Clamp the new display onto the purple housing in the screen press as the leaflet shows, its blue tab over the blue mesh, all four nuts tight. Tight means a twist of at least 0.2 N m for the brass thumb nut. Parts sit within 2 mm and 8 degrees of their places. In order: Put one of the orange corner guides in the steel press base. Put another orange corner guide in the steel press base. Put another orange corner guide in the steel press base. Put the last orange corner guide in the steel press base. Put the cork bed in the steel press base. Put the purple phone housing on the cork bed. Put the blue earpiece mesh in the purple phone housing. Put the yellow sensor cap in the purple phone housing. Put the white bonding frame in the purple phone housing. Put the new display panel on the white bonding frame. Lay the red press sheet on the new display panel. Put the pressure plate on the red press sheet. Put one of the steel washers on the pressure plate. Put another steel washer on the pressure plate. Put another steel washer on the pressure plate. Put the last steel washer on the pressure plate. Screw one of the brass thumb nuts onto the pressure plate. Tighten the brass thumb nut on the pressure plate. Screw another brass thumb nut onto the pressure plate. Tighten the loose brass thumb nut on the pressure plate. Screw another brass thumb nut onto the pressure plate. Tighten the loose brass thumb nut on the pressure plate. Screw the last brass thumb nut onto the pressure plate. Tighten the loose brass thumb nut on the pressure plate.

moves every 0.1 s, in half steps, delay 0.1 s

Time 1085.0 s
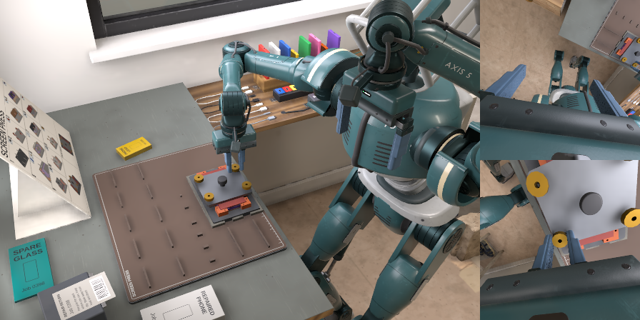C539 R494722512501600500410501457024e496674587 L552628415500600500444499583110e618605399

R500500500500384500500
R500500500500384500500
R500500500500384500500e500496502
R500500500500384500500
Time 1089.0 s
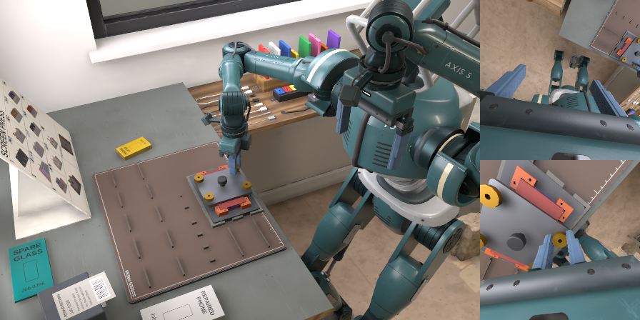C539 R494722512501600500548499588023e496674587 L552628415500600500444500583110e618606399

R500500500500596500500
R500500500500584500500
R500500500500568500500
R500500500500562500500
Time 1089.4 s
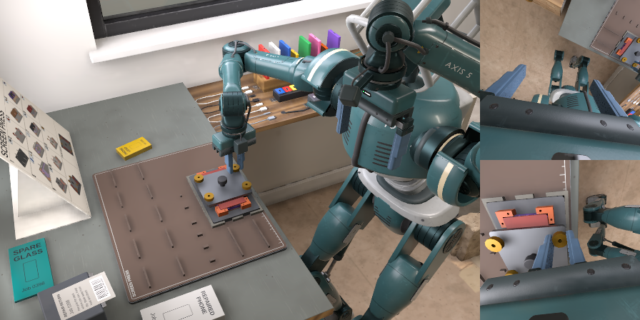C539 R494722512501600500590499543023e496673587 L552628415500600500444499583110e618605399

R500500500500560500500
R500500500500560500500
R500500500500560500500
R500500500500558500500
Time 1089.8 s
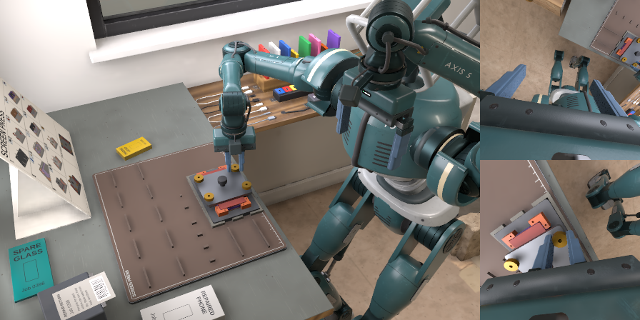C539 R494722512501600500600499498023e496674587 L552628415500600500444499583110e618605399

R500500500500558500500
R500500500500560500500
R500500500500562500500
R500500500500560500500
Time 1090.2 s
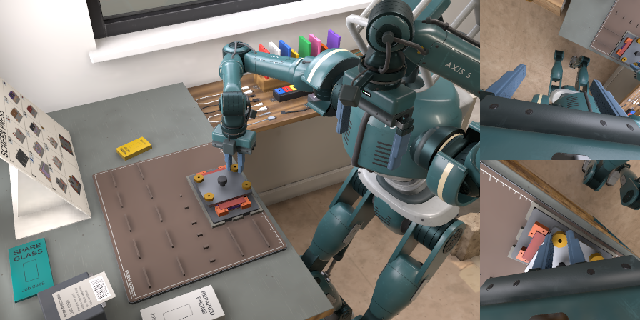C539 R494722512501600500589499455023e496674587 L552628415500600500444499583110e618605399

R500500500500560500500e500494502
R500500500500560500500
R500500500500558500500
R500500500500544500500
